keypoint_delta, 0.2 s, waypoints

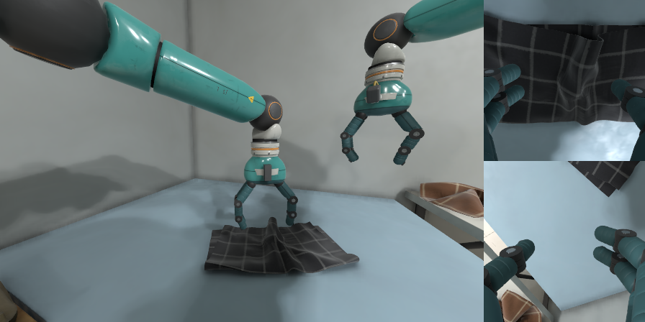R 288 38 348, 1 100 0, -70 1 71, 59, tips 0 -39 146, 12 38 147, -12 38 147. L 52 183 344, 2 100 0, 100 -2 1, 90, tips 0 57 146, 12 -51 147, -12 -49 146. Base. Head -5 8. Camera 197, 0 14 99, 100 0 0

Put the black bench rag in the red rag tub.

R500500500503500497497501503t500499500i500500500m500500500 L494492499483500500516500501t500492500i500512500m500512500 B500500500
